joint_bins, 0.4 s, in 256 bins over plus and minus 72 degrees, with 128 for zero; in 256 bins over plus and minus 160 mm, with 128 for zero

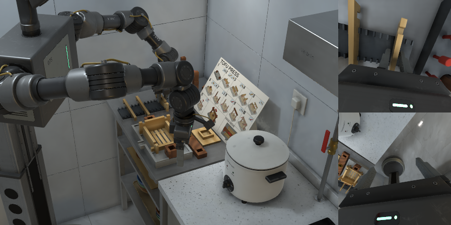R joints 111 13 -119 74 -73 26 150, 616 -177 373, 0 0 -100, 0 -100 0, 110. L joints 70 61 -120 73 -52 -7 -129, 373 628 40, -14 22 -97, 83 56 1, 25. Torso joints 922. Base. Camera 791 -1318 1316, -16 81 -56, 98 19 0

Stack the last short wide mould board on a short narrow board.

128 128 128 128 128 128 128 255 128 128 128 128 128 128 128 0 128 128 128 128
